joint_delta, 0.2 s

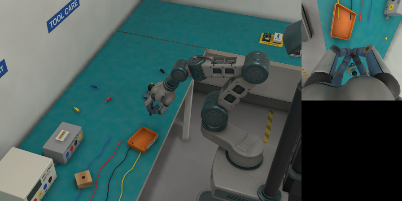R joints 23 -25 -34 147 0 41 43, 490 -54 149, 45 2 -89, 68 -66 32, 7, tips 0 -12 157, 13 0 156, 0 14 158, -14 0 156. Torso joints 489. Camera 82 1128 1275, 25 -71 -65, -94 -33 0

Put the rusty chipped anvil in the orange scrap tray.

R552320497499549505543493t500517490i478500486m500474484r522500486
